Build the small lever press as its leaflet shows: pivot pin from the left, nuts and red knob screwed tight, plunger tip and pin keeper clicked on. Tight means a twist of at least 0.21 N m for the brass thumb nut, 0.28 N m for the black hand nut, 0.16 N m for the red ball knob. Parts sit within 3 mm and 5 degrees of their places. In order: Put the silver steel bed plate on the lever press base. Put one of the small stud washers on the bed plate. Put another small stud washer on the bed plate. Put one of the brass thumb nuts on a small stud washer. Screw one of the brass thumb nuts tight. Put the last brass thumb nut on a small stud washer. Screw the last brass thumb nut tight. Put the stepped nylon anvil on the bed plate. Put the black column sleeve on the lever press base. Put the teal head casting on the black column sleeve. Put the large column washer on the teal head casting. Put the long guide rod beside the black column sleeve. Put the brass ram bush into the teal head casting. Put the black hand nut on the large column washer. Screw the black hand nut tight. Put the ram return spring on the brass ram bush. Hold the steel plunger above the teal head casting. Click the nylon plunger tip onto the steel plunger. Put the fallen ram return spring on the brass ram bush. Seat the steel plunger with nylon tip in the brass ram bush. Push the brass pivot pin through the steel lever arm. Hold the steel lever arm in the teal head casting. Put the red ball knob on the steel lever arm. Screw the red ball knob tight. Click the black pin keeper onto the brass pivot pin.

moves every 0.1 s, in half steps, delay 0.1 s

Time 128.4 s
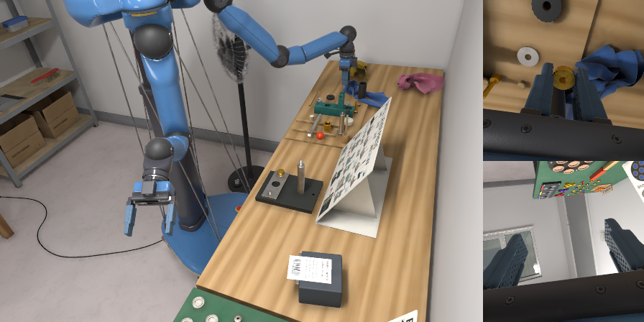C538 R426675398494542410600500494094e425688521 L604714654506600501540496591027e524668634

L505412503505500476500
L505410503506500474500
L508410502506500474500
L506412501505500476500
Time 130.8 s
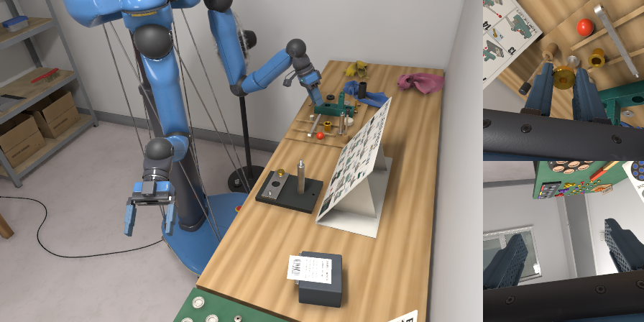C538 R426675398494542410600500494094e425688521 L556694569534592482474528592027e481687613

L433536396491478522500
L434536397493478523500
L434534397498478523500
L433534399504476524500
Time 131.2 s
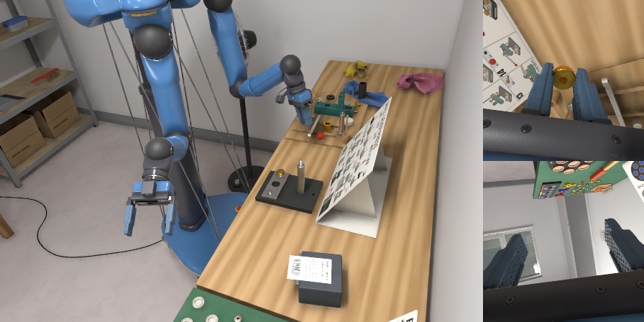C538 R426675398494542410600500493094e425688521 L541702546521596480454528584027e481686607

L433534399507474521500
L433534401510476520500
L433532401515476519500
L433532401517474515500
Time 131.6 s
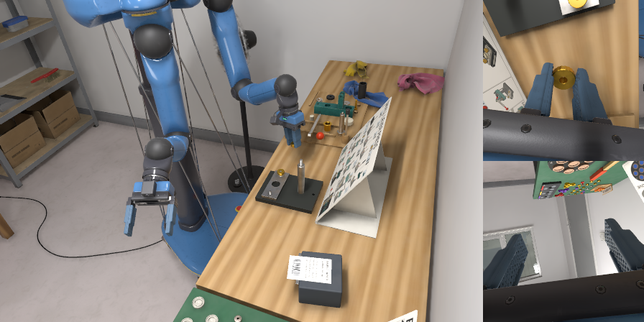C538 R426675398494542410600500493094e425688521 L527710524509599489435514575027e484683594

L433532399513474511500
L435532400508474506500
L440532404503476504500
L447530412499478502500
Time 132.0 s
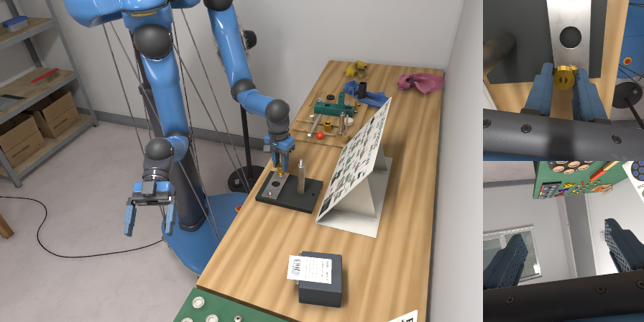C538 R426675398494542410600500493094e425688521 L513717502501600501421500561027e485674575

L461524434497484501500
L474518458498490499500
L487510480
hold
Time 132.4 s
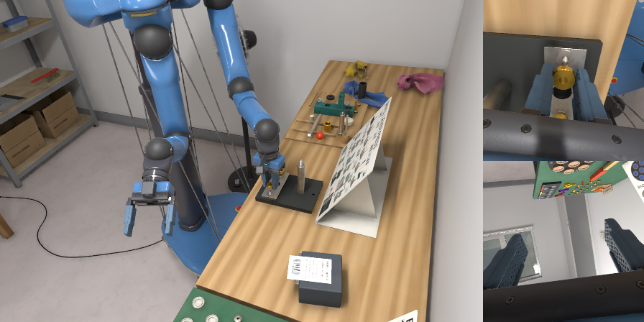C538 R426675398494542410600500494094e425688521 L504723487500600501414500551027e483667564

hold
L500506500499500502500
L499512497
L499514497497500501500
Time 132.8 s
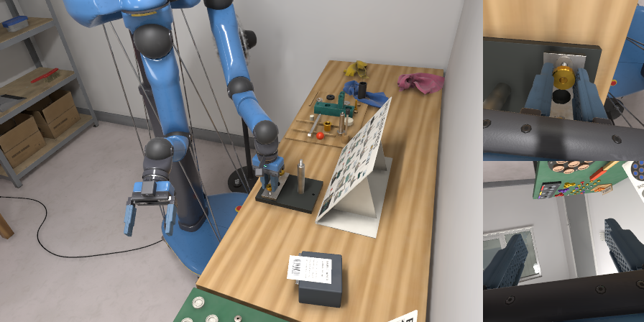C538 R426675398494542410600500494094e425688521 L503724486500600500414500550027e483667564

L498514499
L499514502
L500518500
L501512498
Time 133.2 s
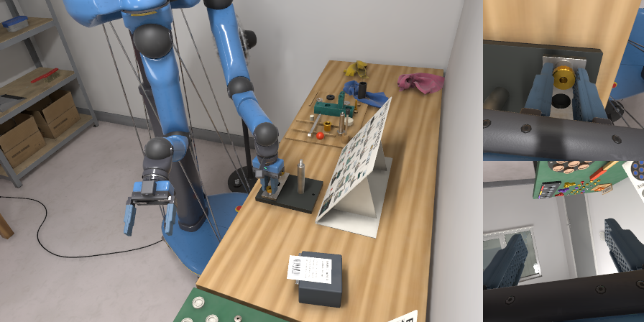C538 R426674398494542409600500494094e425688521 L503727486500600499414500550027e483667564

hold
hold
L501502498500548500500
L501502498500596500500
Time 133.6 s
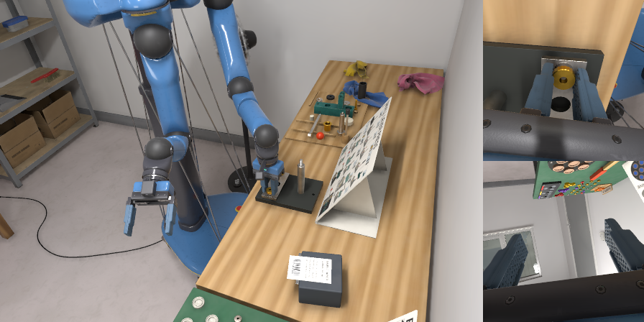C538 R426674398494542410600500494094e425688521 L503728486500600499416500555026e483667564

L501502498500612500500
L501502498500614500500
L501502498502614501500
L501504498502616501500
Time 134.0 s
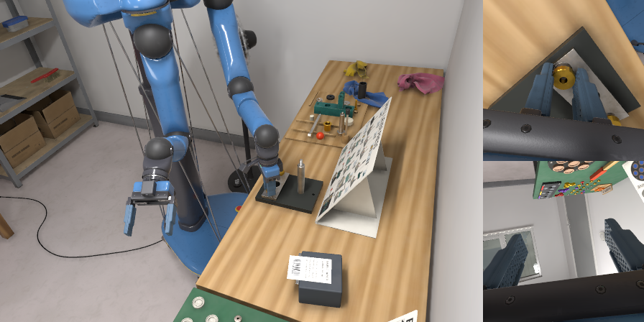C538 R426674398494542410600500494094e425688521 L503728486499600500485500599026e483667564

L501502498500616500500
L501502498500616500500
L501502498500616500500
L501502498500614500500
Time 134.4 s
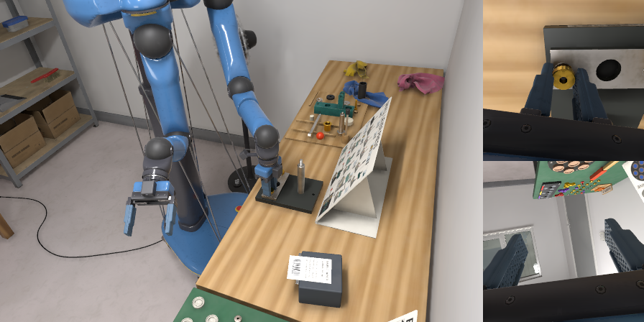C538 R426674398494542410600500494094e425688521 L503728487499600500567500575027e483667563

L501502498502614501500
L501502498502616501500
L501502498500616500500
L501502498500614500500
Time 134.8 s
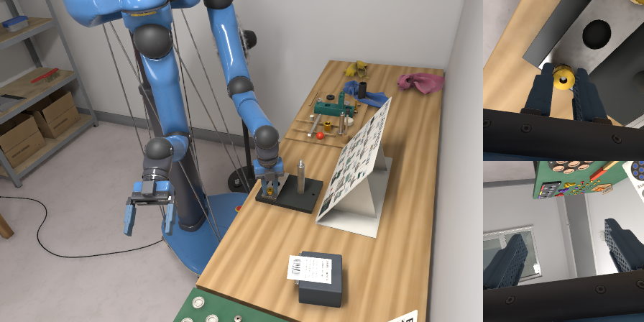C538 R426674398494542410600500494094e425688521 L503728487500600501600500497027e483666563

L501502498500614500500
L501502498500616500500
L499502497500616500500
L499502497502608501500
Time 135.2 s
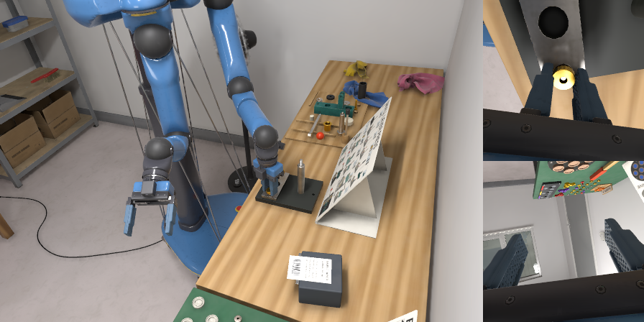C538 R426674398494542410600500494094e425688521 L503728487501600501562500422027e483667563

L499502497502566501500
L501502498500524500500
hold
hold
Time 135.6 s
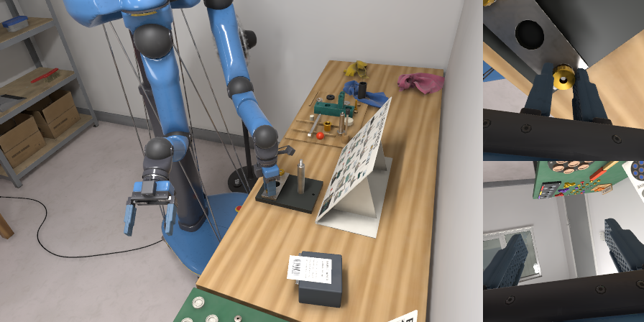C538 R426674398494542410600500494094e425688521 L503728487501600500526500403027e483667563

L500500500
hold
hold
hold
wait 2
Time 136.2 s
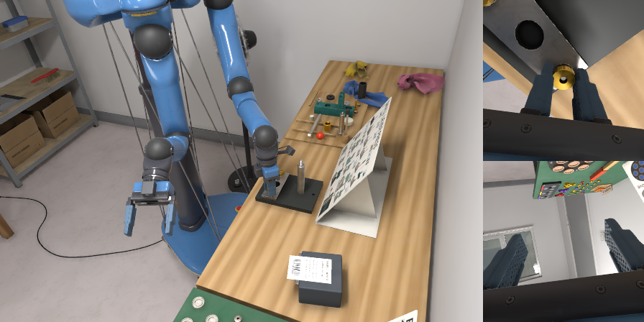C538 R426675398494542410600500494094e425688521 L503728487501600500526500403027e482667564

hold
hold
L500500500500500500510
L500500500500500500509
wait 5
L500500500500472500500
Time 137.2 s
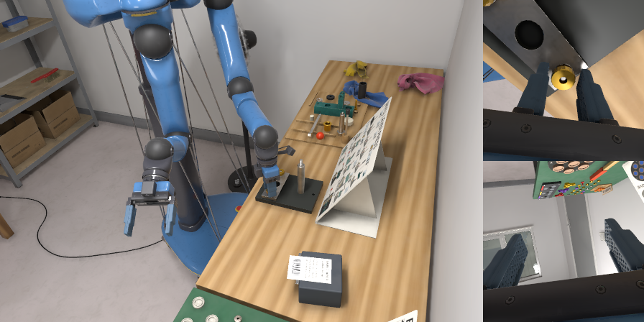C538 R426675398494542410600500494094e425688521 L503728487501600500526500403036e482667564

L500502500500428500500
L498502499500402500500
L498500499500396500500
L500500500500394500500
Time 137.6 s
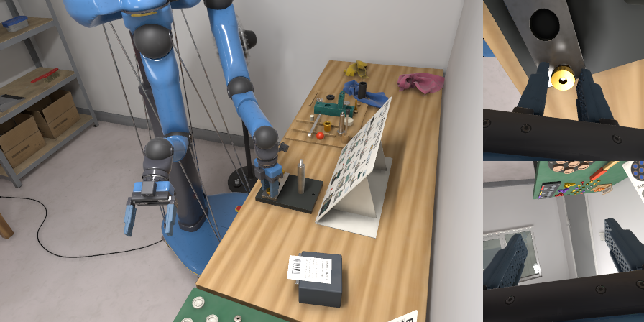C538 R426675398494542410600500494094e425688521 L503728486501600501566500425036e483667563

L499500502500394500500
L499498502501394498500
L500498500501394498500
L498500499500396500500
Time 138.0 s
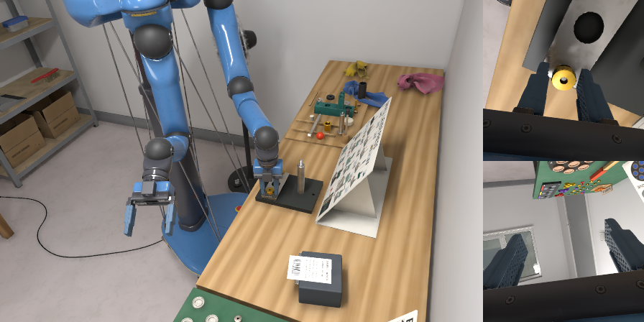C538 R426675398494542410600500494094e425688521 L503728487500600502600500497036e483666563

L498500499500394500500
L500500500501394498500
L500500500499394497500
L500500500498394499500
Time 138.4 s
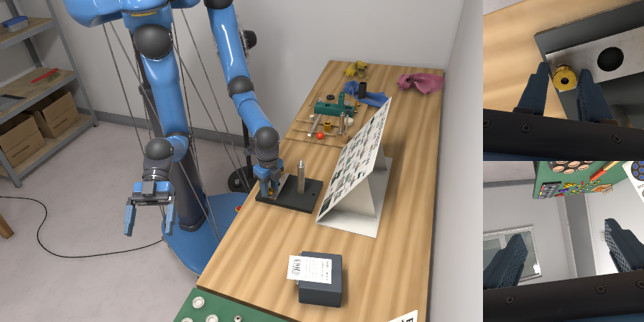C538 R426675398494542410600500494094e425688521 L503729486499600502571499570036e483666562

L500500500500394500500
L500500500501394498500
L500500500501396498500
L500500500499396497500
